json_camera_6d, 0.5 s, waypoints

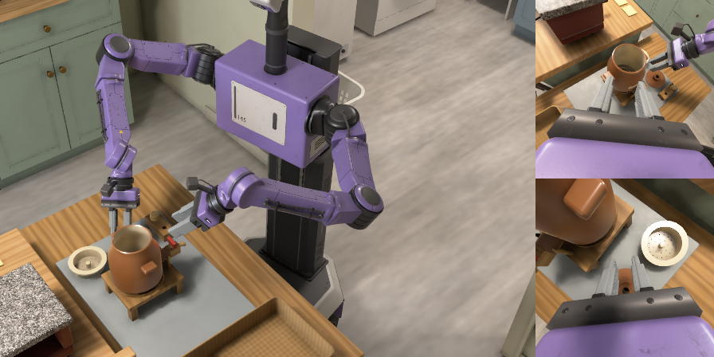R -399 147 1906, -4 99 17, -100 -4 2, 26. L -216 109 1676, -78 42 46, 8 -66 75, 40. Base. Camera 1498, 2 -75 -66
{"right": {"position": [-0.399, 0.147, 1.906], "rotation": [-0.026, 0.167, -0.986, -0.999, -0.041, 0.019], "gripper": 0.026}, "left": {"position": [-0.216, 0.109, 1.676], "rotation": [-0.623, -0.619, -0.479, 0.084, -0.661, 0.745], "gripper": 0.040}, "base": [0.000, 0.000, 0.000]}

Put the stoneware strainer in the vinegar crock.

{"right": {"position": [-0.483, 0.183, 1.922], "rotation": [-0.334, 0.103, -0.937, -0.912, -0.288, 0.293], "gripper": 0.026}, "left": {"position": [-0.214, 0.109, 1.677], "rotation": [-0.625, -0.618, -0.477, 0.087, -0.662, 0.744], "gripper": 0.041}, "base": [0.000, 0.000, 0.000]}
